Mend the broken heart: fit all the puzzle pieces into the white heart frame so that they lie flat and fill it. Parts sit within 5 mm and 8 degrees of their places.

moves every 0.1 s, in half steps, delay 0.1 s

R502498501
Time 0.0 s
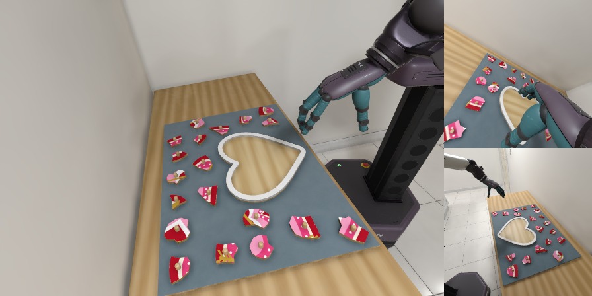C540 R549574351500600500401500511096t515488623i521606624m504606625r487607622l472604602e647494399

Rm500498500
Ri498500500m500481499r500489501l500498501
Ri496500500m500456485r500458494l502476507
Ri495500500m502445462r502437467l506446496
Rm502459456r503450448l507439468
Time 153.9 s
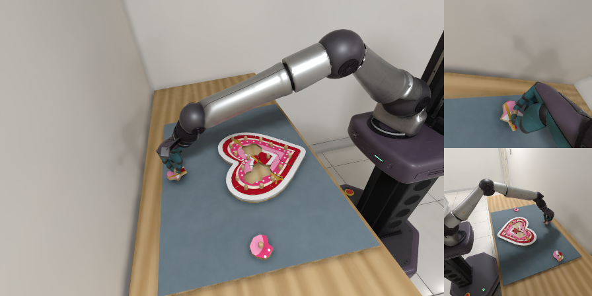C540 R447624381499600500410500544001t514534624i516557626m507544569r490540562l479539556e558545380

R606486501501424506500m500500497r500501498l500501498
R613496498503420507500
R613498498503420507500
R611498497504420505500m500501498r499501499l500501499
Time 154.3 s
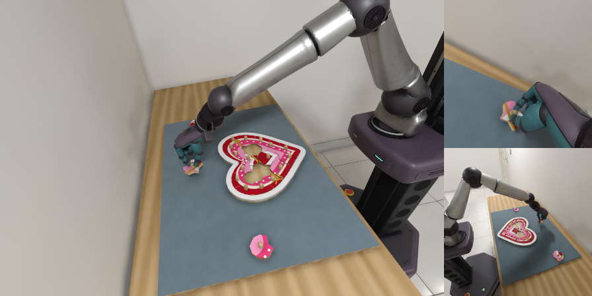C540 R464621381497600501400496505001t515534625i516557626m507544566r490541559l479540553e570528393

R610496499504420505500
R608496498504420505500
R608496498507420504500
R610496499507420504500
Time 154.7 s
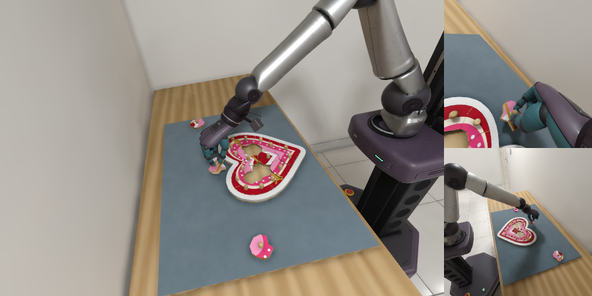C540 R483621381493600502410494458002t515534625i516557626m507545564r490541558l478541553e579521418

R610496499507420504500
R609496500505420503500
R602498501505426503500
R590502500506434502500
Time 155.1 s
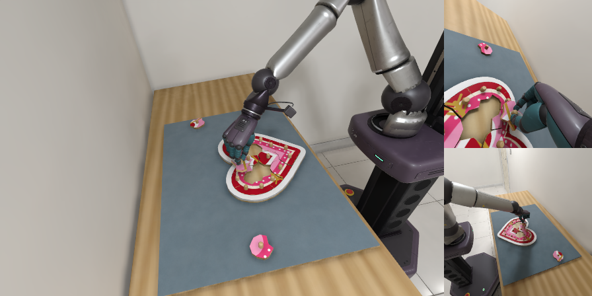C540 R502621380488599503440495420002t515534625i516557626m507545564r490541558l478541553e586524442

R570510502506450502500
R547516501504466500500
R525520502501482498500
R512520500
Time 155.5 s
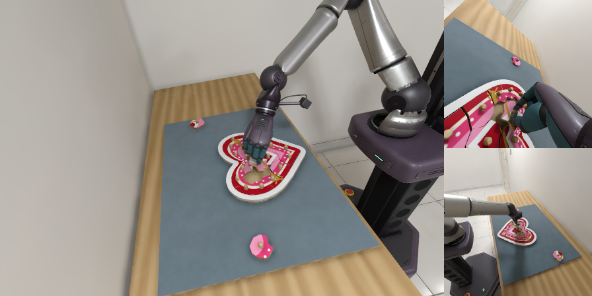C540 R516622381485599503471498404002t515534625i516556626m507545564r490541558l478541553e589530454

R504514500
hold
hold
hold
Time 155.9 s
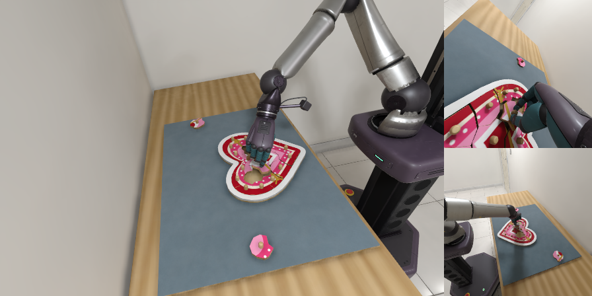C540 R516625381486599502473498404002t515534625i516556626m507545564r490541558l478541553e588531455

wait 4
R503502499499504502500
R504504498498506503500
R504506498
R503506499
R502508501
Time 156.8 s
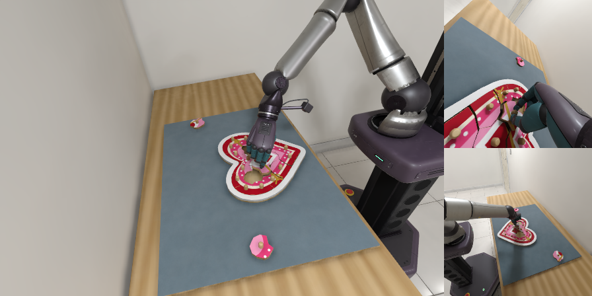C540 R516626380485599501470497405002t515534625i516556626m507545564r490541558l478541553e589531455

R503508499
R507506500
R511504498502498501500
hold
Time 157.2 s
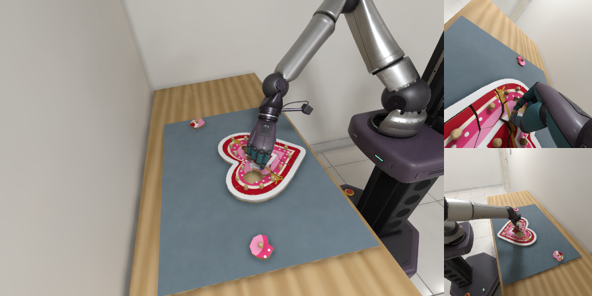C540 R517627380485599501470497405002t515534625i516556626m507545564r490541558l478541553e588531455

R506500499500498500500t503509498r500501499
R500502500498500492500
R497504501495500485500
R493506503494500480500
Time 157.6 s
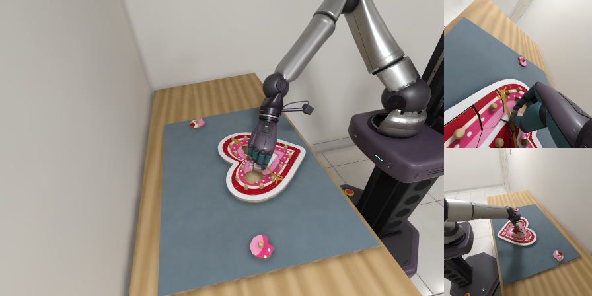C540 R517628380487599501471497404002t515534625i516556626m507545564r490542558l478541552e588532455

R492508505494500480500
R495506504497500486500
R498504503500500493500
hold
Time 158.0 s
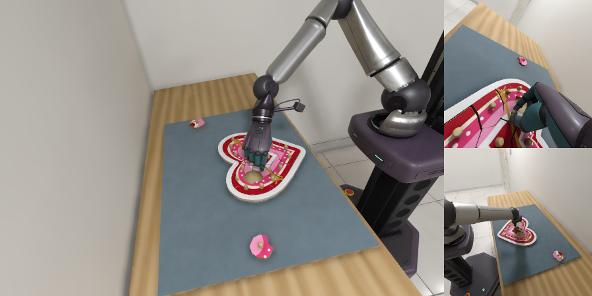C540 R516629381498600498471498404002t516534625i516556626m507545564r490542558l478541552e584535456

hold
hold
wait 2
R503500499
hold
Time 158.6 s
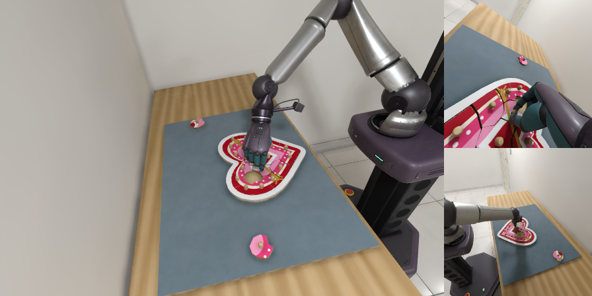C540 R516629381498600499471498404002t516534625i516556626m507545564r490542558l478541552e583536456

hold
R503498499t501505499i501495499
Rt501500500i500499500
R503496499t500498500i500502500
R503494499t500496500i499504500
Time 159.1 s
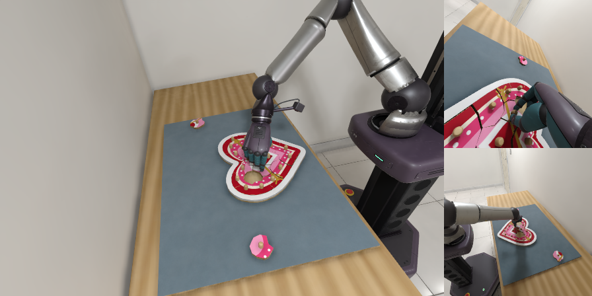C540 R517629381498600499471498404003t516533625i516557627m507545564r490542558l478541552e583535456

R502484501t500490500i499512499m500500502r500500502l500500502
R499476502500502500500t499492499i499510499m500498504r500500503l500500503
R490466515500510500500t500497499i500506499m500499503r500500504l500500503
R478462531500520500500t499501500m500498505r500500503l501498503
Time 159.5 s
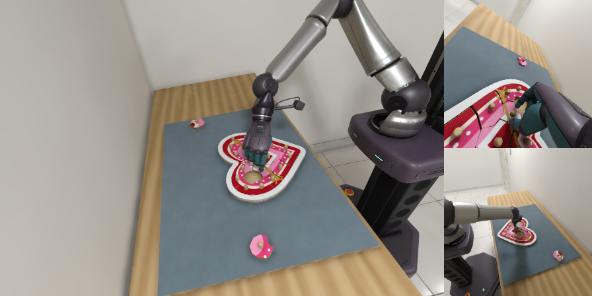C540 R517627381498600499471498404015t516525625i515566626m507544566r490542559l478541554e584535456

R454468565498542499500l501498503
R429478593498562499500m500499504r500500502l501499503
R414490616498574499500r500500502l500500502
R409496620501578498500m499500502l500500502
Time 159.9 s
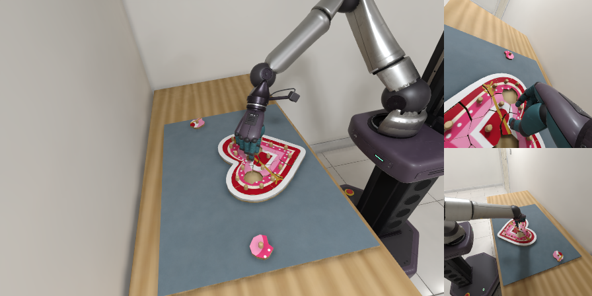C540 R509622390499600499451498413014t515526625i515568625m507542571r490542563l479539558e589530455

R411498621501578498500m499501502r500499501
R409498620501580498500r500499501
R411498621500580500500
R409498620502580501500m500501501r500499501
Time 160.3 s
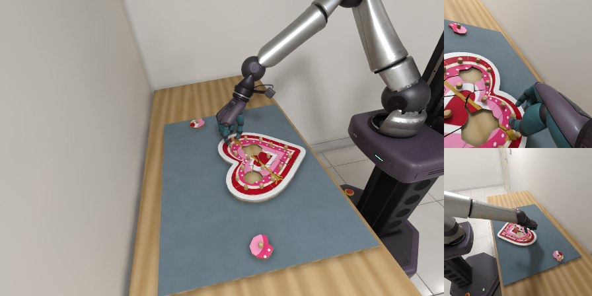C540 R491622414500600498413499451014t515526625i515568625m506543573r490541565l478539560e587526446

R411498621502580501500
R409498620503580499500
R409498620503580499500
R411498618503578499500
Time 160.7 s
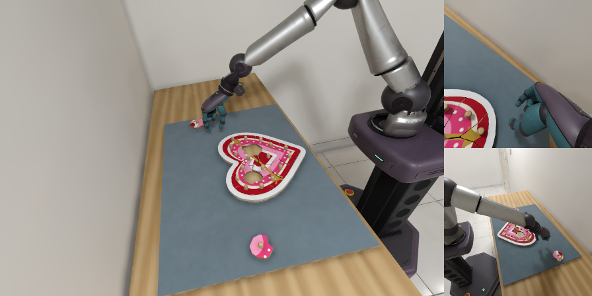C540 R475622435500600498400500497015t515526625i515568625m506543574r490540566l479539560e577527434

R416500610504574500500
R427504596504564500500
R446514570504548500500
R466522547502532501500
